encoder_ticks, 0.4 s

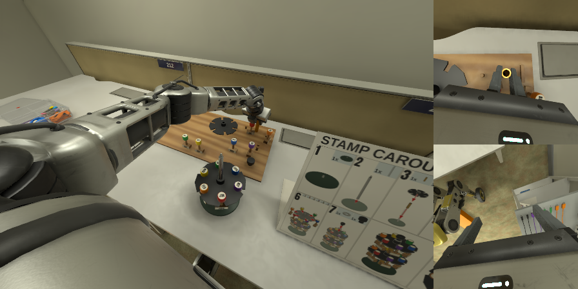R joints 105 33 65 109 72 101 34, 57 -572 282, 0 0 -100, 0 -100 0, 110. L joints 79 20 -92 47 -110 47 29, 706 171 69, 56 -8 -82, -13 -99 0, 17. Torso joints 355. Base. Head 31 45. Camera 110 43 481, 61 37 -70, 52 -85 0
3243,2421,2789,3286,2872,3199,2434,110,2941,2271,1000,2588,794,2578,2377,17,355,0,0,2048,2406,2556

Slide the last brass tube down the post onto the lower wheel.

3243,2422,2789,3286,2872,3199,2434,110,2966,2288,1009,2617,808,2605,2360,0,355,0,0,2048,2405,2556
